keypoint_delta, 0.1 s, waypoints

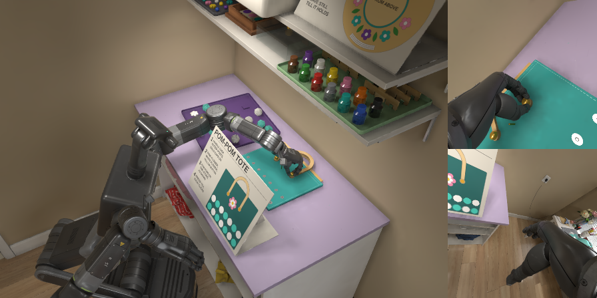R -155 1017 619, 0 100 0, 100 0 -6, 96, tips 15 -12 123, 21 106 124, 4 106 125, -13 107 122, -28 104 102. L 264 1223 1155, 0 100 0, -97 0 -23, 7, tips 15 -34 125, 25 -56 125, 6 -58 125, -10 -42 56, -22 -42 51. Base. Camera 2060, -2 68 73, 100 3 0

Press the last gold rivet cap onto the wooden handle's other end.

R499500499501500501501500501 L498496501511499500496499496t504476491i496512495m499511494r500499500l501501501 B500500500
